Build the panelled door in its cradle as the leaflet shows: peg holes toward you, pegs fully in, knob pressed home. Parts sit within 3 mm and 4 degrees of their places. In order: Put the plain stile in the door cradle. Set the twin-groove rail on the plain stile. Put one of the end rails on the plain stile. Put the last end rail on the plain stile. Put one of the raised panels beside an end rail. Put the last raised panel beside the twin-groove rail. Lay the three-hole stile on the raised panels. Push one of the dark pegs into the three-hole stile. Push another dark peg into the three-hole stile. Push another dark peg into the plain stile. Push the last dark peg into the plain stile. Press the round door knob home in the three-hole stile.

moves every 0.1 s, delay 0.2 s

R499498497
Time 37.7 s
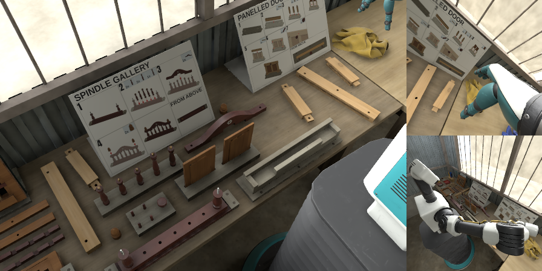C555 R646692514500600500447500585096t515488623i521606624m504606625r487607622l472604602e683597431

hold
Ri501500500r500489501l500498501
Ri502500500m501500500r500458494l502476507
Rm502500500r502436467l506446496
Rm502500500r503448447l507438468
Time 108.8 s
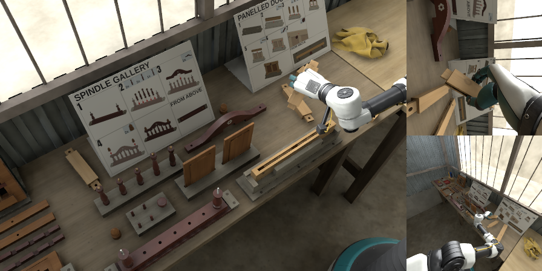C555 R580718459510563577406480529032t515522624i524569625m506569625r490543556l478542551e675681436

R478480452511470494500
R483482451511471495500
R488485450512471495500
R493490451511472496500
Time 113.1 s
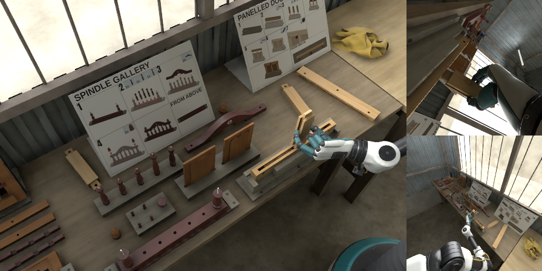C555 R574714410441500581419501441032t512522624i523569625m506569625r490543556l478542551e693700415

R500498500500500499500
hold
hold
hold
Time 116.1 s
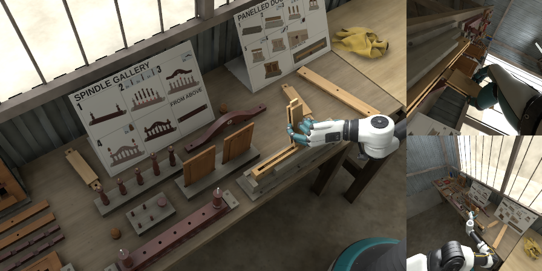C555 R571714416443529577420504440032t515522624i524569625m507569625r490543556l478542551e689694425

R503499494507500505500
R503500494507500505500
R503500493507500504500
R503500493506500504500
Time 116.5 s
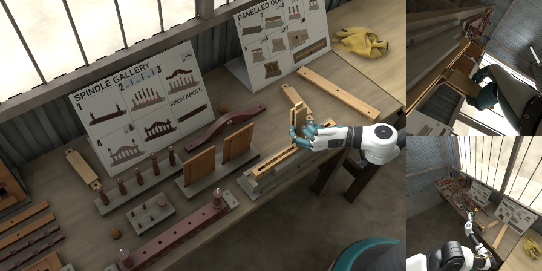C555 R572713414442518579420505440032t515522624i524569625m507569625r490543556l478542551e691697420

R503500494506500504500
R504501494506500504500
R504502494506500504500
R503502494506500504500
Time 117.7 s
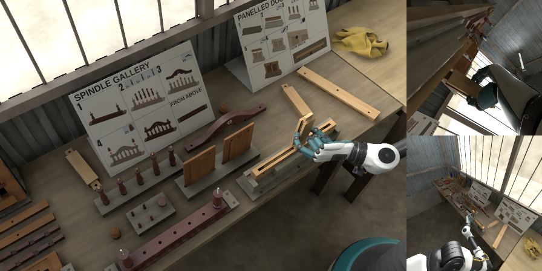C555 R575715410441498581419506441032t514523624i523569625m507569625r490543556l478542551e694701415

R500498500500500499500t506522494
hold
hold
hold
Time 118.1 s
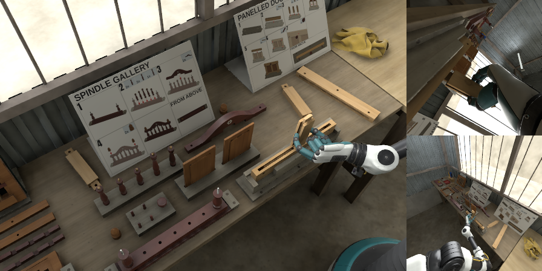C555 R575715409441497580420506441032t514523624i523569625m507569625r490543556l478542551e694700415

hold
hold
R501498499
R501496500
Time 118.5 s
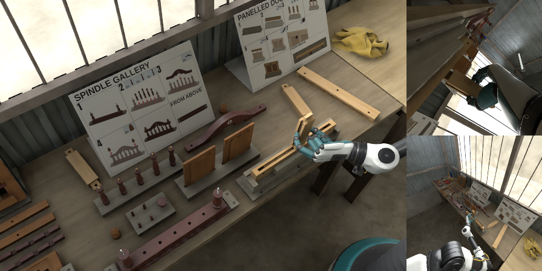C555 R575715410441497580420506441032t515523624i523569625m507569625r490543556l478542551e694700415

hold
hold
hold
hold
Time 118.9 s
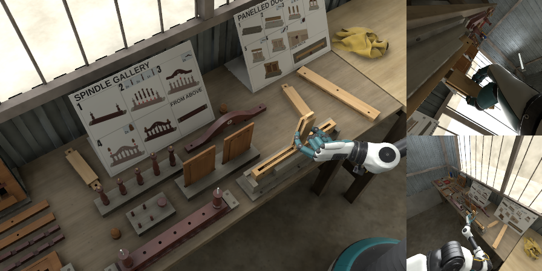C555 R575715410441498581419506441032t516522624i523569625m507569625r490543556l478542551e694700416

hold
R499497498499500499500
R498496499497499499500
R497497499496499499500
R498499500
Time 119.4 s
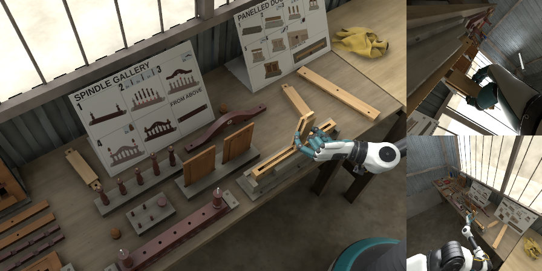C555 R575714410440499580420505441032t516522624i523569625m507569625r490543556l478542551e694700416

R499501499
R500503499
R500504498
R500505499
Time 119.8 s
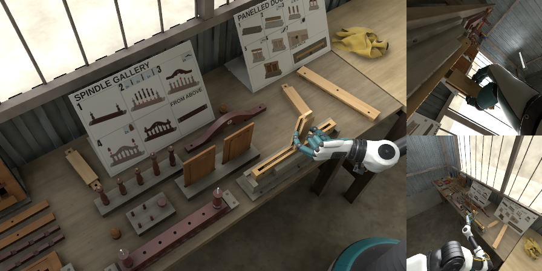C555 R574715410440501580420505440032t516522624i523569625m507569625r490543556l478542551e693700416

R500505499
R500504499t501523494
hold
hold
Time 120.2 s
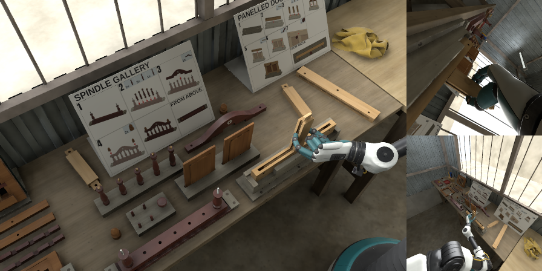C555 R574717410440501580420505440032t516522624i523569625m507569625r490543556l478542551e693700415

Rt501520495i499490498m499492498
Rt501508498i500496499m500496499
R500500499t500499500i500501500m500501500
Rt500497500i500503500m500503500
Rt500496500i500504500m500505500
Rt500487500i500514500m500515500r500498503l500499501
Rt500484500i500517500m500518500r500497504l501498505
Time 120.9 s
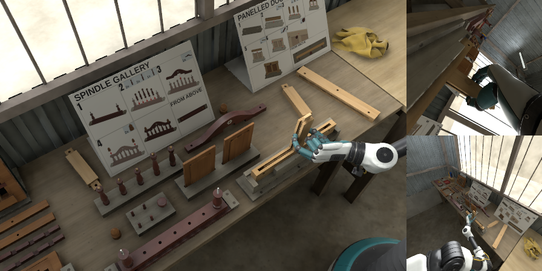C555 R574718410440501580420505440037t515520624i523572625m507571625r490543556l478542551e693700415

Rt500488500i500513500m500513500r500498506l500499504
Rl500499503
Rt500499500l500500502
Rr500500502
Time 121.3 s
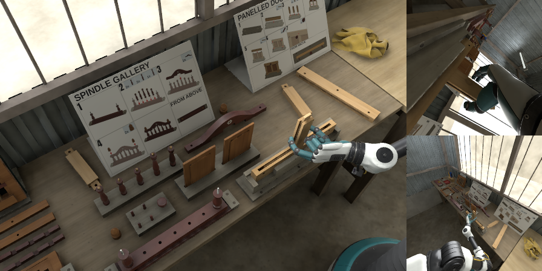C555 R574718410440501580420505440068t515505624i524588626m507588625r490540561l478540555e694700415

Rr500500502l501500502
Rr500500502
Rr500500502l500500502
R500499498r500500502
R504499493
R509498486l501500501
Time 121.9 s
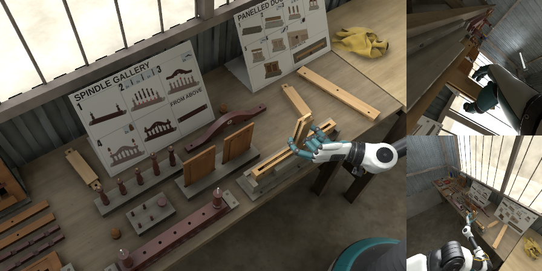C555 R574718410440501580420505440068t515505624i524588625m507588625r490540565l478540558e694700415

R513490479499499501500
R513478475498498502500l501499501
R507462478497497503500
R499449484497497504500
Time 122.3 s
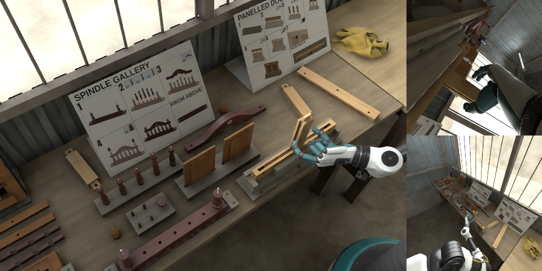C555 R578716404439502579421503439068t515505624i524588625m507588625r490540566l479540559e698702411

R487444495496496503500
R476447504495496501500
R463458513494497497500
R455473521493498493500
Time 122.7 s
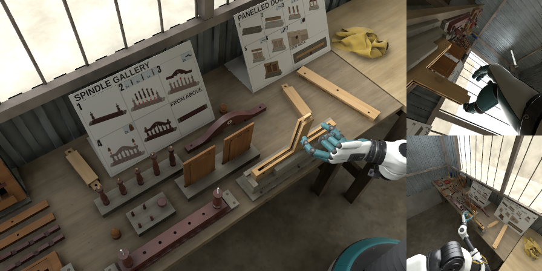C555 R576696400435504576424497435068t515505624i524588625m507588625r490540566l479539560e693701415

R453490529491499488500
R455503534490499485500
R463514538489500482500
R471521540488501481500
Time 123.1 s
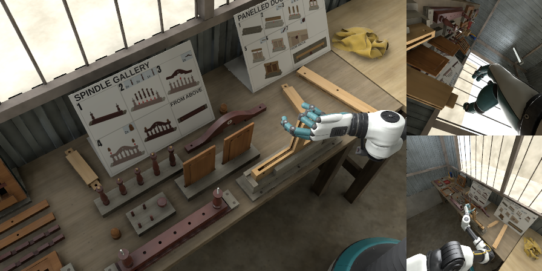C555 R558688409435520573425499433068t515505624i524588625m507588625r490540566l479539560e674691427

R480528542486501480500
R487533544484502480500
R497535545483503481500
R504537544482504483500
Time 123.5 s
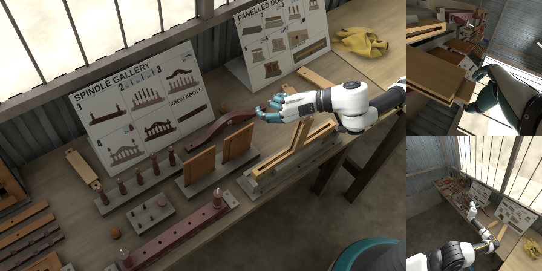C555 R547699426444548567426507433068t515505624i524588625m507588625r490540566l479539560e665676437

R511538543481505483500
R516536541480507484500
R521533540480509485500
R527532539480511485500
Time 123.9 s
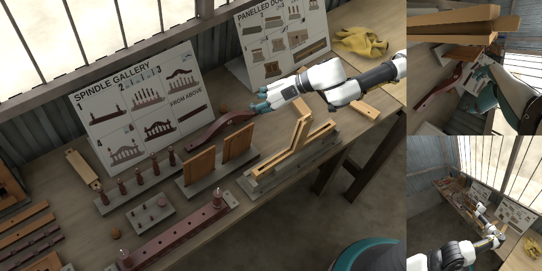C555 R549716444463576554424509436068t515505624i524588625m507588625r490540566l479539560e663664444

R533529536481512486500
R539527534481512485500
R543523531482512487500
R545519528482512488500
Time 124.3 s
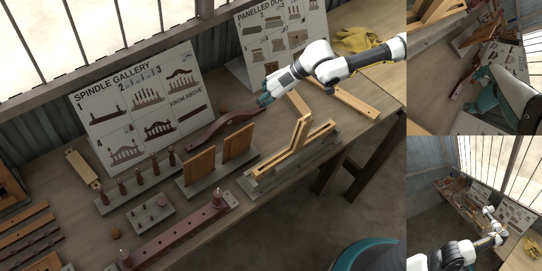C555 R561730460488593535417510446068t515505624i524588625m507588625r490540566l479539560e662656447

R544515524485511490500
R539511518487509492500
R531506512490507495500
R523503507493505497500
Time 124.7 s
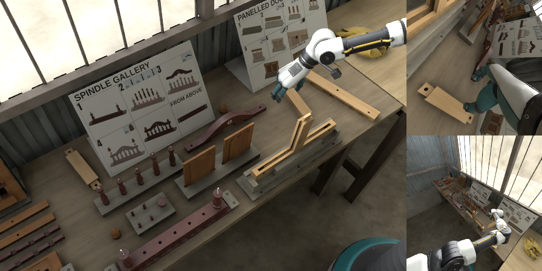C555 R579739471507599514411512456068t515505624i524588625m507588625r490540566l479539560e662650449

R513500503497503498500
hold
hold
hold
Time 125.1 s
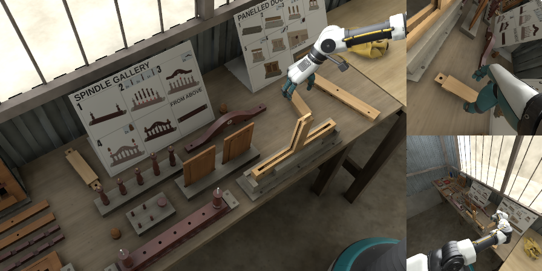C555 R587741474511599505409512461068t515505624i524588625m507588625r490540566l479539560e662648449

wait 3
R503497497
R503497496
R503496497
hold
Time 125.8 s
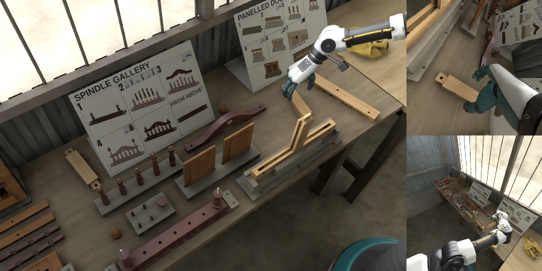C555 R587741474512599505409512461068t515505624i524588625m507588625r490540566l479539560e662647450

hold
hold
R502509499t500506500i500495500m500495500
R502521500
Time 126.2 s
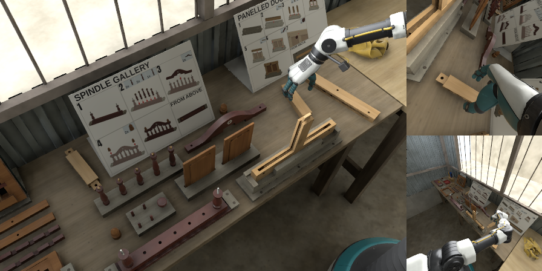C555 R587741474511599505409512461068t515505624i524588625m507588625r490540566l479539560e662646450

R502527498t500506500m500495500
R501524498t500505500i500495500m500495500
R501517498t500505500i500495500m500495500
R501510497i500495500m500495500
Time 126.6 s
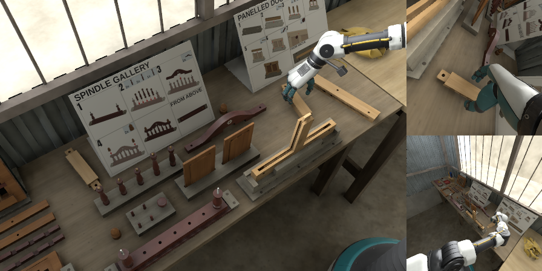C555 R588750474512599504409512461058t515511624i523584625m507583625r490540566l479539560e662662445

Rt500504500i500495500m500495500
Rt500504500i500495500m500495500
Ri500495500m500495500
Rt500504500i500495500m500495500
